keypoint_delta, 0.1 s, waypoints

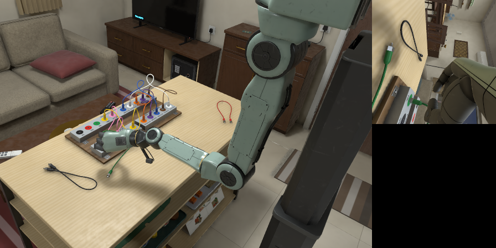R -267 820 980, -50 47 72, -85 -12 -52, 7, tips 22 37 129, 24 75 131, 8 52 89, -13 49 79. Base. Camera 931, 5 58 81, 100 -9 0

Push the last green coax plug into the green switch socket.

R500496502504512495504510497t501500500i500499500m500500500r500500499 B500500500
